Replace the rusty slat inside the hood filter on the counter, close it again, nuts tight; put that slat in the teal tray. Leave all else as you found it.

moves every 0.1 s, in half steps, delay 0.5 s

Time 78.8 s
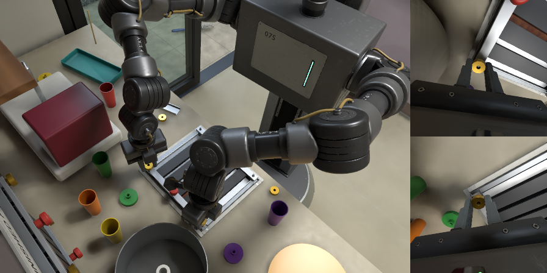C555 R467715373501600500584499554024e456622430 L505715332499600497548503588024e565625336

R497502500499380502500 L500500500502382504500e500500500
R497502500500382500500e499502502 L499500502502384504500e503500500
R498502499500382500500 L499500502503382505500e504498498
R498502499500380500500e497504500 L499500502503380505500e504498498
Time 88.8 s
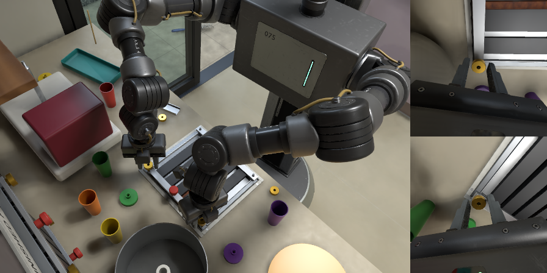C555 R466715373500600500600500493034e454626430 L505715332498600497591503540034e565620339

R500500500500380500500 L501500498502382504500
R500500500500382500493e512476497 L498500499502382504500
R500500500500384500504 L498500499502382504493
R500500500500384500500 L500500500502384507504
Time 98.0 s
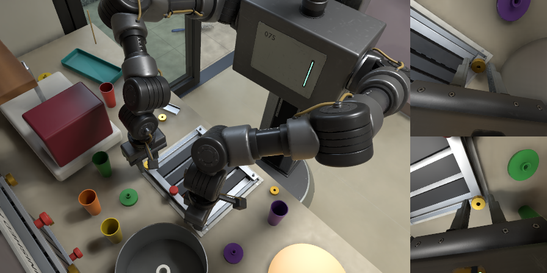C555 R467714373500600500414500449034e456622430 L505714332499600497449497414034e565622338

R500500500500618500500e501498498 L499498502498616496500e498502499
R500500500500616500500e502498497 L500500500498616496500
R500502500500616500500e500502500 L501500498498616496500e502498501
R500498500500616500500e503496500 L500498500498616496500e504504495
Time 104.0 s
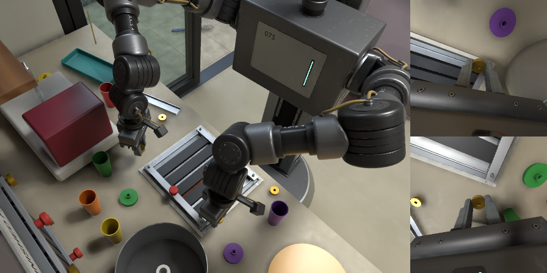C555 R460709384500600500471500404024e452615441 L516709331499600498432498427024e575615334

R490530520500530500500 L526504500501604498500e519498489
R493528512500518500500 L524526499501592498500e515514484
R498524503 L520546498501574498500e507534478
R500524500 L511554499500544500500
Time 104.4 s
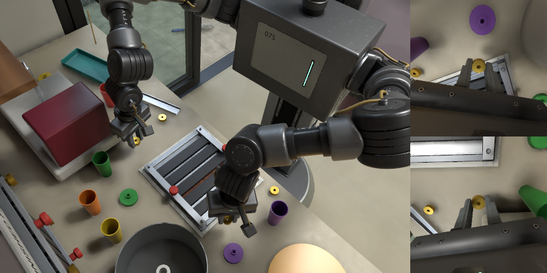C555 R456711391500600500440500420024e447617447 L522709331499600499400499496024e579613332

R500522500500500500500 L504550498
R502516501 L500530500500502500500
R500508500 L499512502
R500504500
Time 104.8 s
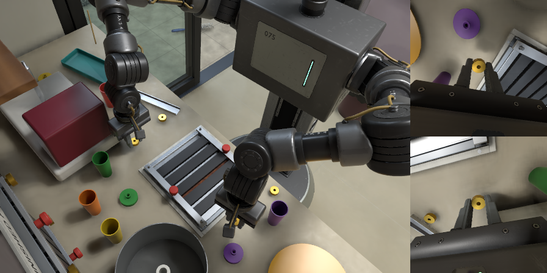C555 R454717395500600500427500431024e444622450 L527713331500600500423500563024e583614329

R500502500500500500512 L500502500500500500512
R500502500 L500502500
hold
hold
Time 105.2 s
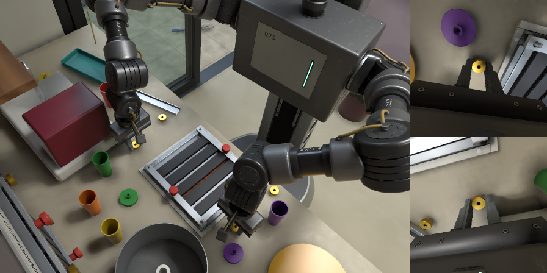C555 R454721394500600500427501431024e443625449 L528721330500600500432500573024e582621326

hold
L500502500
hold
L500500500
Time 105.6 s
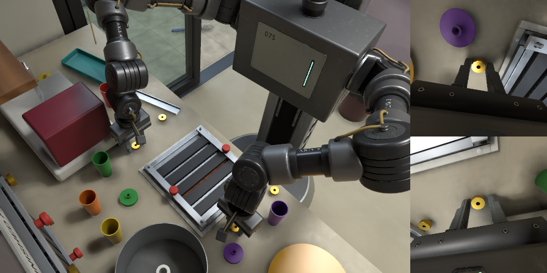C555 R454722394500600500427501431036e443625449 L528722330500600500432500573036e582621326

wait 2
R500476500 L502474501
R501448498500502500500 L500446503
R510424490499512502500 L500424520
R523420475500528500500 L498420542
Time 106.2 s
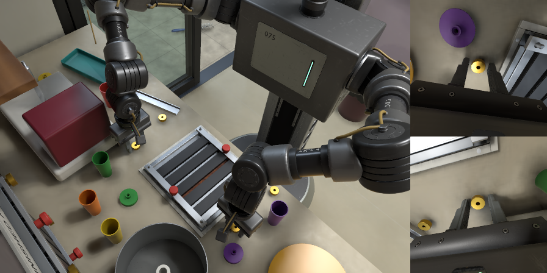C555 R454722394500600500427501431036e443626449 L528722330500600500432500573036e582622326

R540444450500554500500 L494444572e496456528
R555476426500578500500 L493478593e481472528
R563494417500588500500 L490494604e469484529
R564496415500590500500e560500417 L490496607e462488532
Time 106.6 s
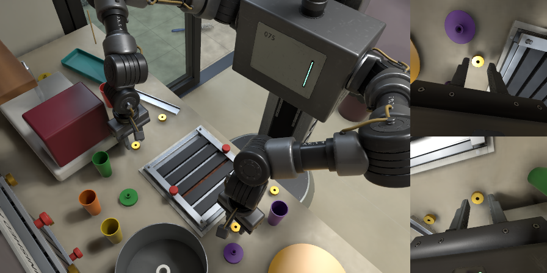C555 R454715394500600500426500433036e443622450 L528715331500600500432500573036e583618327

R566494417500592500500e567498418 L490494609e460488535
R564492418500590500500e571502423 L491492608e457490538
R563494420500586500500e573508427 L491494608e455490544
R555496426500580500500e572508437 L491496602
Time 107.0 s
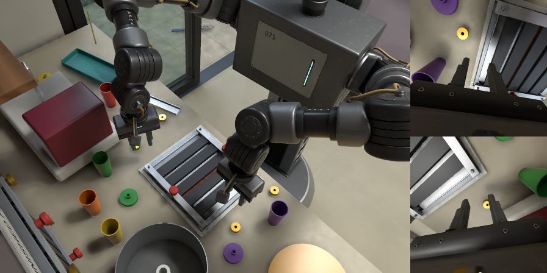C555 R464705382500600500404500472036e450617442 L527705348500600500431500573036e582609333

R545496443500562500500e559504455 L493496583
R527496465499540502500e538504471 L495496558502500501500
R511498483499520502500e517502488 L498498529
hold
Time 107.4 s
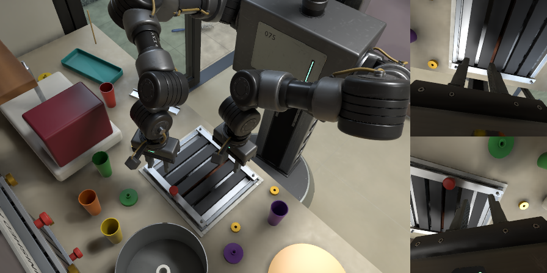C555 R478703364500600500408500539036e464618425 L524703371500600499431501573036e573606341

hold
R500500500
R502502501 L500504500
R502518501 L502518501
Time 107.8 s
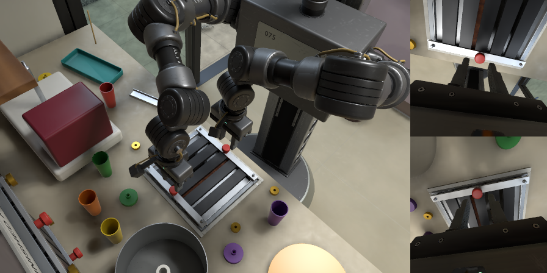C555 R486703353500600500431500572036e477619414 L523703387500600500431500573036e565605350

R500536500 L500534500
R498540499 L498540499
R500534500 L497534500
R502524501 L502524501
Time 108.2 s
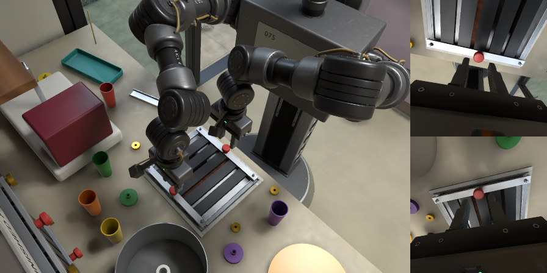C555 R486703352500600500432500573036e478619413 L523703387500600500431500573036e565605350

R502514501 L502516501
R500508500 L502508501
R500506500498500499480 L500504500500500500480
hold
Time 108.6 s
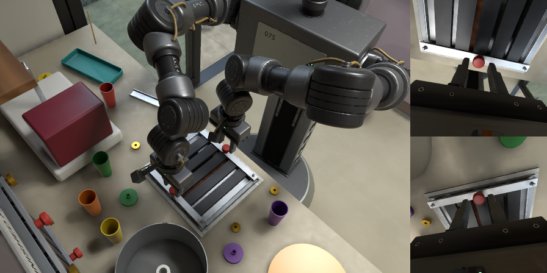C555 R486710352500600500431500573036e476623412 L523710387500600500432500573036e562609349

L499502502
R500500500
hold
L500500500500500500492
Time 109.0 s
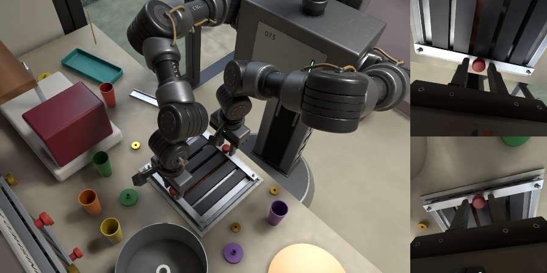C555 R486713353500600500431500573036e476626412 L523713388500600500431500573036e560612348

R500500500500500500492
hold
hold
R500488500 L500488500
R500476500 L500476500
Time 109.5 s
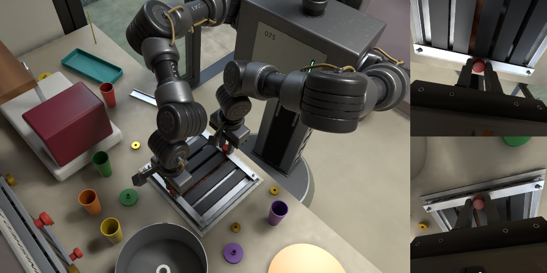C555 R486713352500600500431501573023e475626412 L523713388500600500431500573023e560612348

R502470501 L500470500
R500470503 L501472498500498500500
R496470502 L501466493500488500500
R488472503 L498464483500474500500
R468480508 L494478459500446500500e525490484
R448490515 L491494437500416500500e525506471
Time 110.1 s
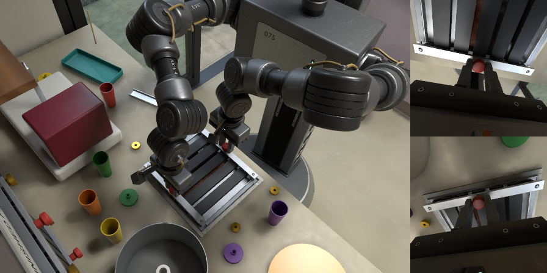C555 R486710352501600500431501573023e475624412 L523710388500600500432500573023e561611349

R437502519 L491502427500402500500e524518463
R432508518 L493504425500400500500e521522463
R438518517 L493504425500400500500e519524466
R450526514 L492506430500402500500e518522471
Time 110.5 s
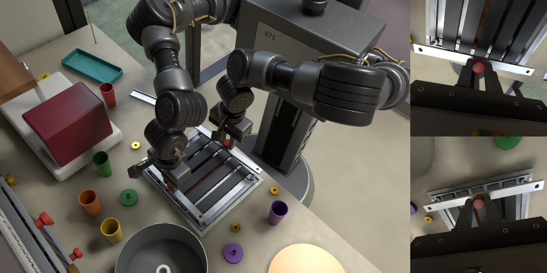C555 R484704353500600500431501573023e476621414 L523703385500600500421500562023e565607348

R466540511500500503500 L492514433500406500500
R481548505 L494522439498418499500
R492544504 L497534462498448499500
R499530502 L499538489500482500500
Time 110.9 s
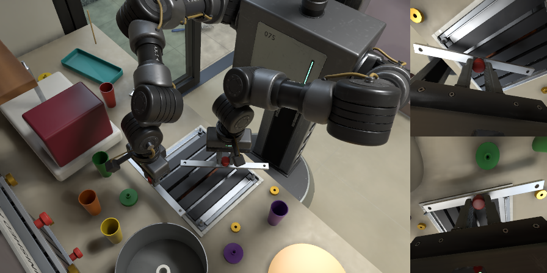C555 R470705357501600500431501573023e470620418 L521703369500600500400500493023e570610341

R502518501 L500526500
R502508501 L502512501
L502504501
R500502500500500500515 L502502501499500502515
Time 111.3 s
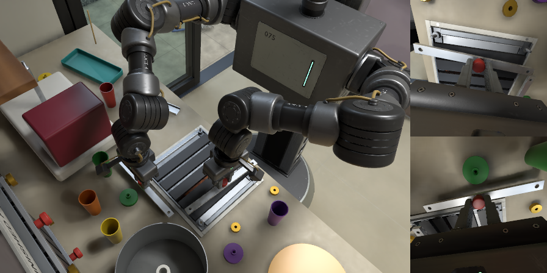C555 R464714359500600500431500573023e465626419 L519707355500600500425501434023e573616334

L499502502
R500502500 L499502502500500500500
hold
hold
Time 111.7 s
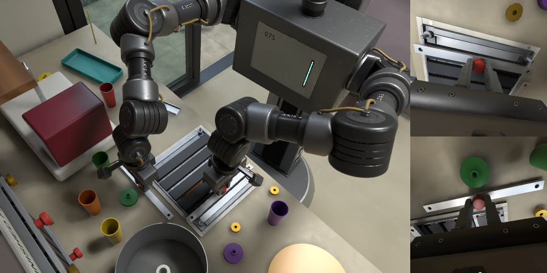C555 R464718359500600500431500573023e464629419 L519713354500600500427500431023e572621333

hold
hold
hold
R502486501 L500478503500504500500
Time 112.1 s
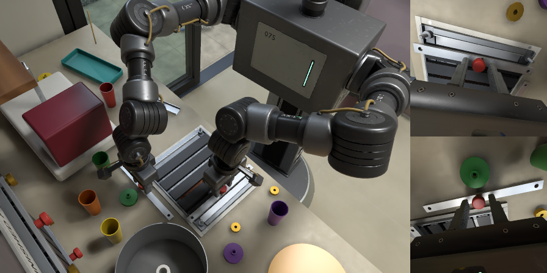C555 R464718359500600500431500573038e464629419 L519713355500600500427500431038e572621332

R502472501500500500471 L503458510500512500471
R508466496 L510466536500542500500e501466518
R517466491 L515488562500574500500e491472524
R527468485 L517502575500590500500e482480526
R535474482 L516508576500594500500e476486527
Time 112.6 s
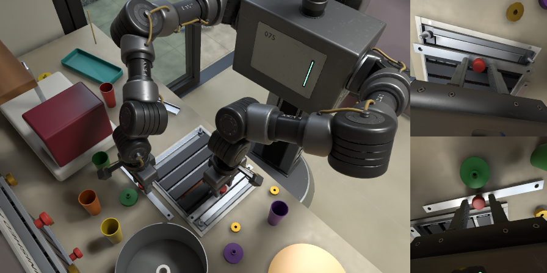C555 R464718359500600500431500573038e464629419 L519713355500600500427500432038e572621332

R543488475 L516510576500596500500e474488530
R549504473 L518510578501596498500e471490533
R546510477 L517508575501592498500e470490535
R539510480 L516508571500586500500e472490536
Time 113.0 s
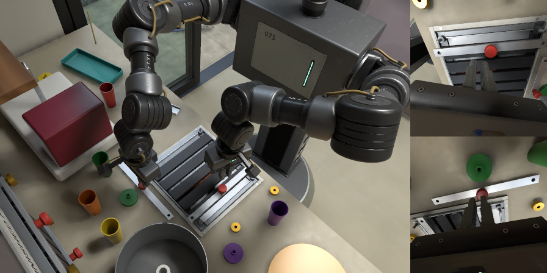C555 R466711358500600500431500573008e466625419 L521707364500600500406500465008e572615336

R529508482 L512508553500564500500e478494528
R523506487 L507504536503542500500
R513502493 L502502517502522501500
L502502504500506500500
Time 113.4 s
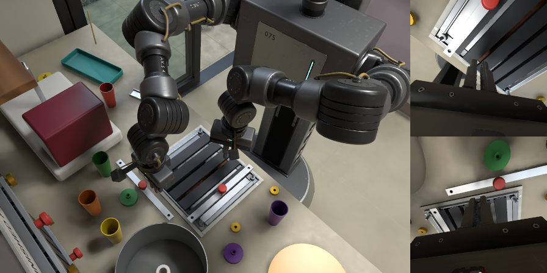C555 R476709352500600500431500573008e473624414 L525709381500600500407500536008e566612343

R500500500 L500500500
hold
R500502500 L500502500
R500516500 L501514498
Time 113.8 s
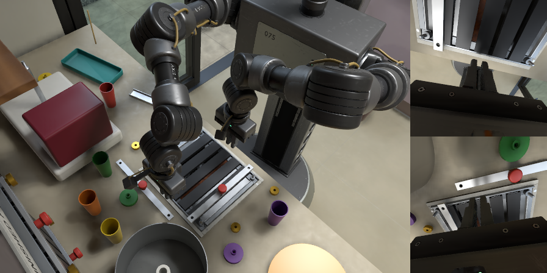C555 R482711349500600500431500573008e478626410 L527711391500600500431500572008e561610349

R500528500 L500528500
R500532500 L499530502
R500528500 L498526499
R502520501 L500520500
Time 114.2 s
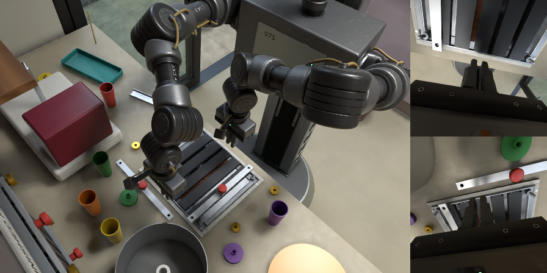C555 R482711349500600500431500573008e478626410 L527711391500600500432500573008e561610349

R502510501 L500512500
R500504503 L498506499
R502502504 L495502496
R506500505 L495500496
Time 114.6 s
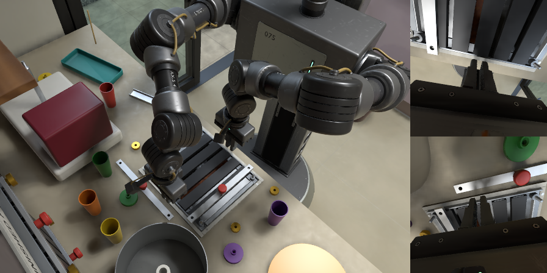C555 R482717349500600500431500573008e477629409 L527716391500600500431500573008e559614349

R506500505 L497500495
R503498502501500498500
R503500502
hold
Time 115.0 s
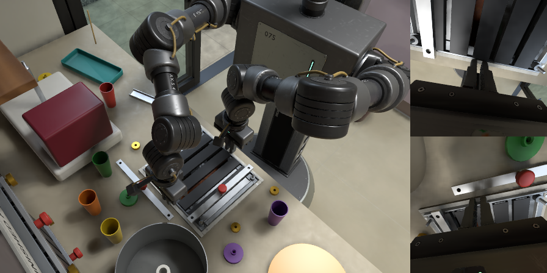C555 R482719349500600500431500573008e477631409 L527719391500600500431500573008e557616349

hold
R503490502 L497490498
R503482502 L497482498
R505478504 L497478498
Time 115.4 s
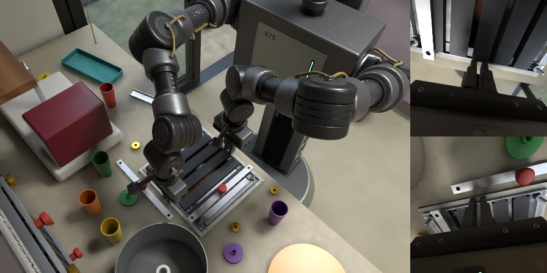C555 R483719350500600500431500573008e476631409 L526719391501600500431500573008e557617348

R502478504 L497478498
R494480508 L489478501499502502500
R482482516501502498500 L479480507
R467490525501506498500 L466488514499504502500
R461500530501506498500e469488526 L459498516499506502500
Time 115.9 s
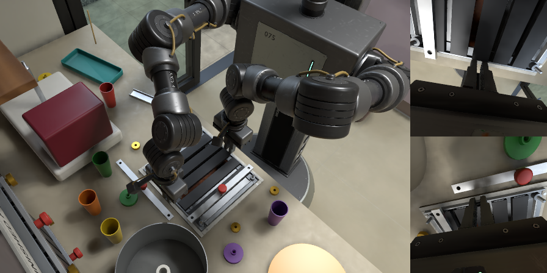C555 R482717350500600500431500573008e476630410 L526717391501600501431500573008e558616348

R469512524501504498500e474498520 L467510512
R482518516 L479518507499502502500
R494516508 L490516500
R500510503 L495508496
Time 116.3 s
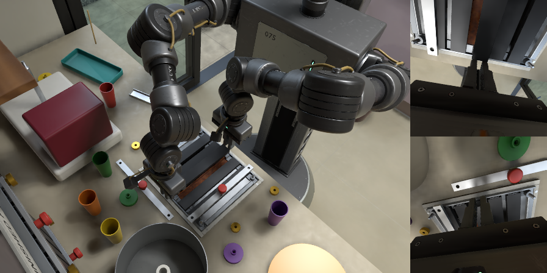C555 R480713351499600500432500573008e475627412 L524713392501600501432500574008e559613350

hold
R503502502 L500500500
R498500499 L503500502
R494500495 L506500505
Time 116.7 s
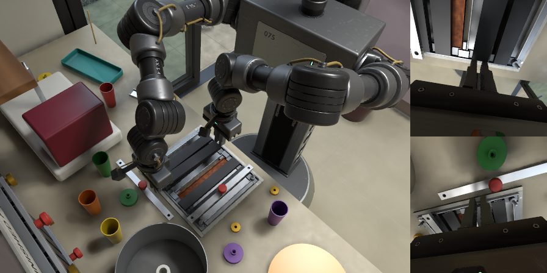C555 R473715356500600500435500576008e469627416 L518715395501600501435500576008e554615354

R494500495 L506498505
hold
hold
R500498500
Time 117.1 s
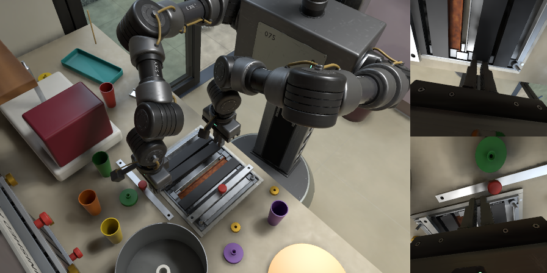C555 R473716356500600500435500576008e469628416 L518716395501600501435500576008e554616354

hold
hold
R505486497 L507488495e511484499
R512472491 L516478490500498500500
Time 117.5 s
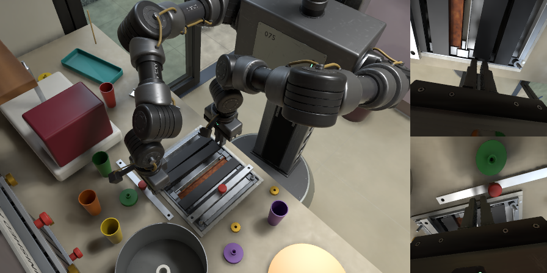C555 R472716355500600500434500575008e469628415 L519716396500600500435500576008e554616354

R533474475500498500500 L530478478
R553488458500496500500 L542484469500496500500
R561496451500496500500 L548492462
R560498453500496500500 L548496462500496500500
R544498466500496500500 L539498470
